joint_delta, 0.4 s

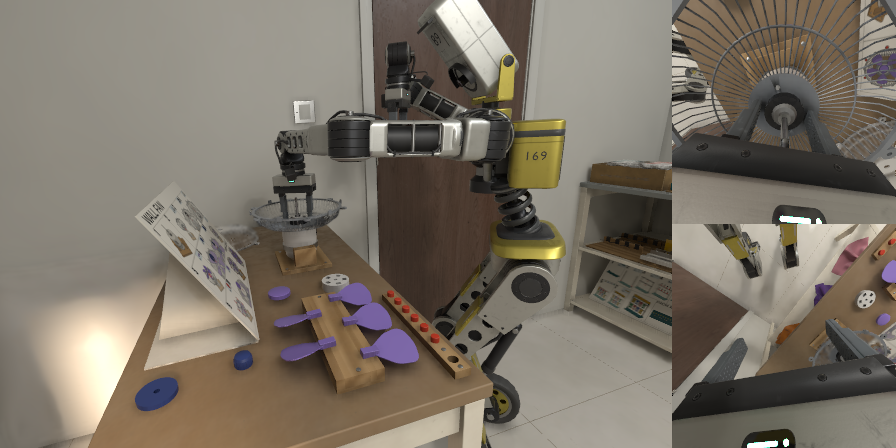R joints 119 5 -75 98 -58 102 -80, 275 49 343, 0 0 -100, 0 100 0, 110. L joints 95 39 -95 79 94 -89 -38, 528 227 136, 0 0 -100, 97 22 0, 62. Torso joints 378. Base. Camera 54 1016 371, 39 -88 -28, -92 -39 -6

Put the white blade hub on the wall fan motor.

L522498514495512469503500 B500500500
